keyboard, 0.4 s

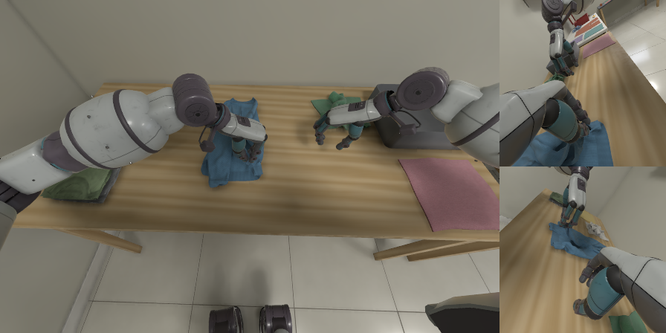R 268 479 403, 0 100 1, -90 -1 43, 40, tips 21 28 153, 30 88 154, 5 89 154. L -2 480 347, 0 100 0, -95 0 -32, 0, tips 20 -46 154, 32 -62 155, 6 -61 155. Base. Head -5 57. Camera 1385, 0 84 54, 100 0 0

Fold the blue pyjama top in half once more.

R> x1 L> d11 f37 s22 e2
